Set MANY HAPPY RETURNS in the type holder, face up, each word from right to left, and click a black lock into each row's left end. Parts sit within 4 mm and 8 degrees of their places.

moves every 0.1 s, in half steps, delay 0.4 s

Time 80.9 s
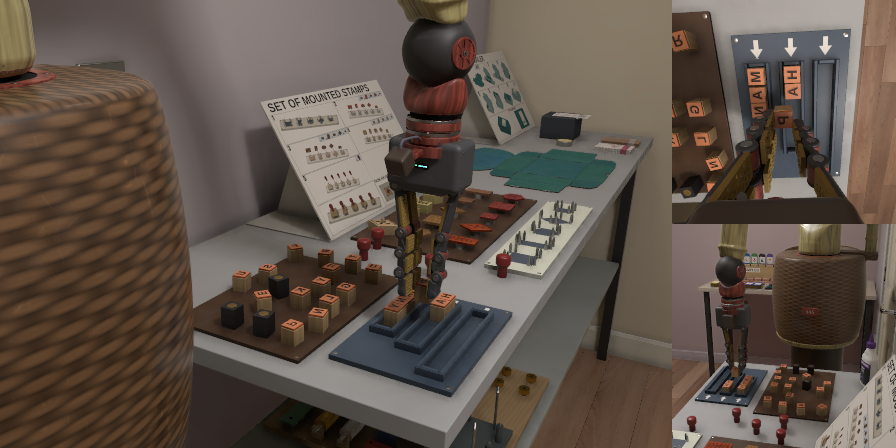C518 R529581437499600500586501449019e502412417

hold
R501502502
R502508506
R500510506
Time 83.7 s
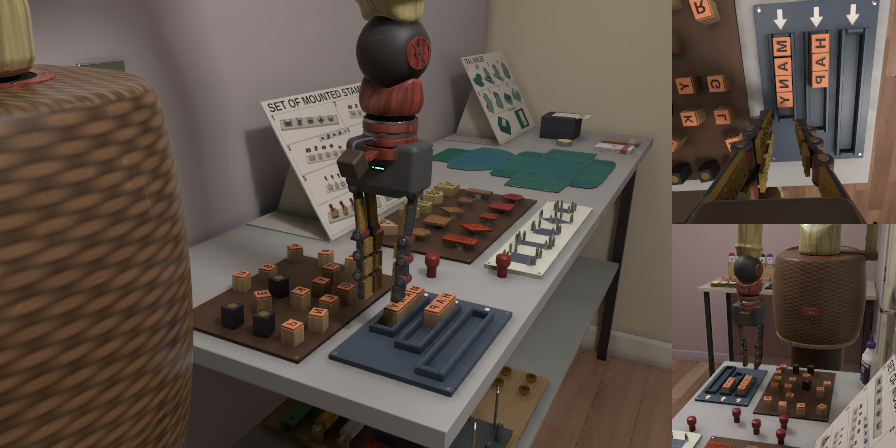C518 R513580435500600501585500447026e497409419

R460508495501502502500
R482504496
hold
hold
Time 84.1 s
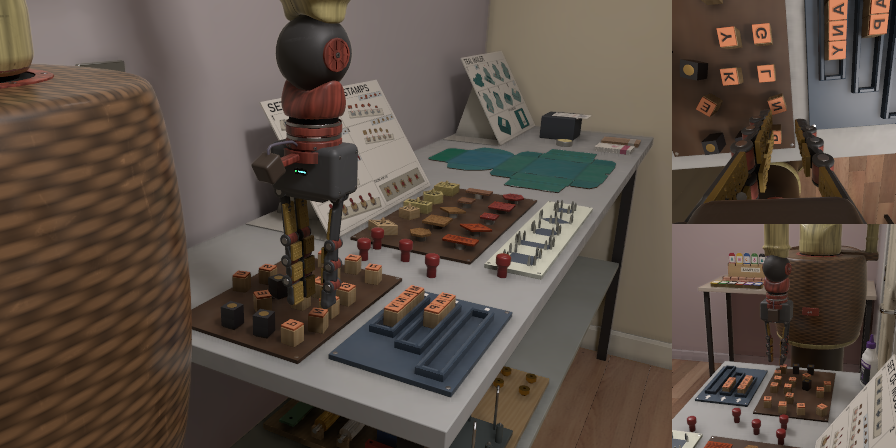C518 R493581432501600500584499445026e487407424

hold
hold
hold
R499510496
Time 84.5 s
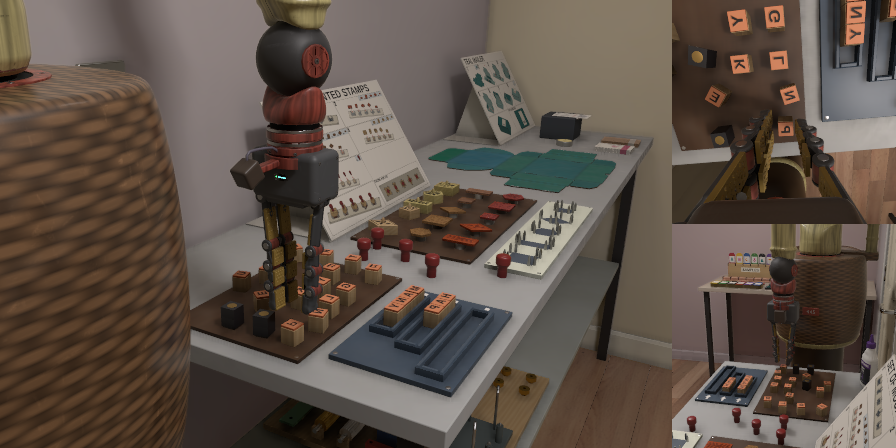C518 R489582432500600500583500445026e480409422

R501522496
R501526496
R501524497502500499485
R499518496
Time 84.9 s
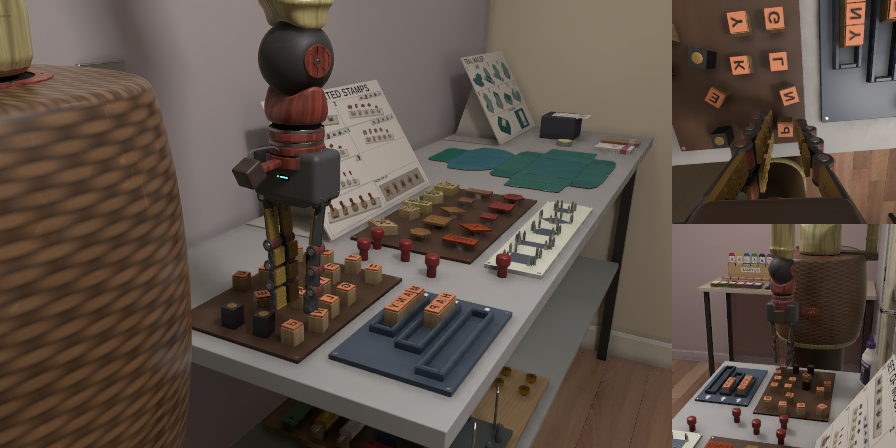C518 R489582432500600500583500445026e480409421

R499510496
hold
hold
hold
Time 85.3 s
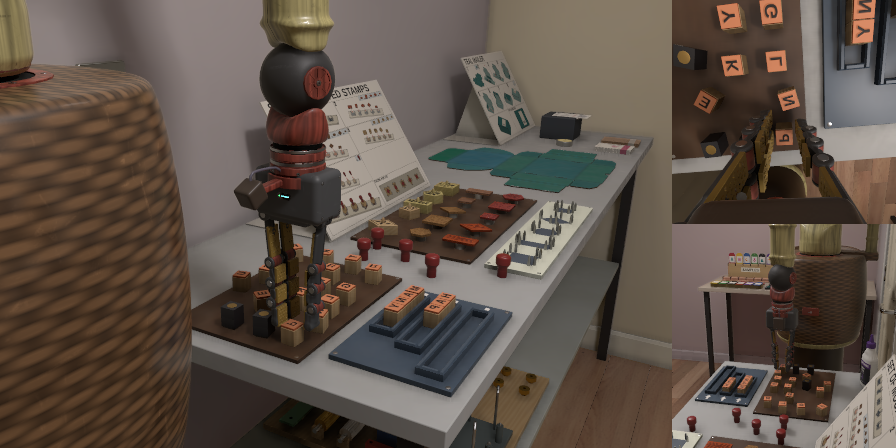C518 R490588431500600501583500445026e480415420

hold
hold
hold
R497486499
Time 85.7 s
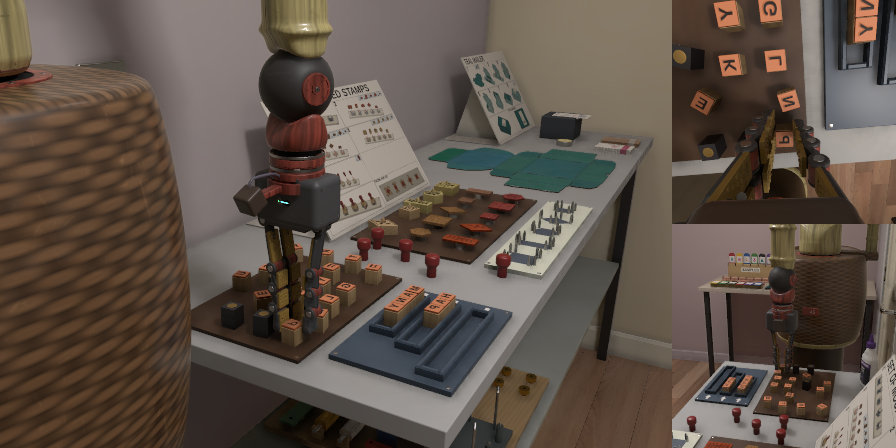C518 R489589431500600501583500445020e479416420

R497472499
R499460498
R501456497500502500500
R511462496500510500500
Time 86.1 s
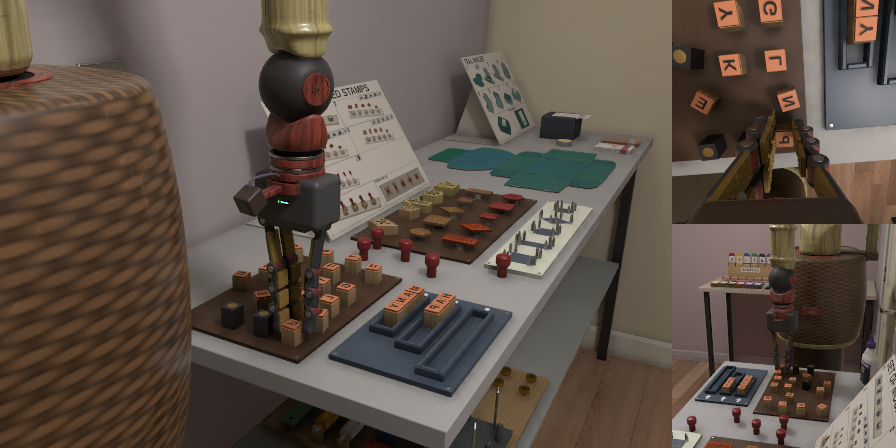C518 R489589431500600501583500445019e479416420

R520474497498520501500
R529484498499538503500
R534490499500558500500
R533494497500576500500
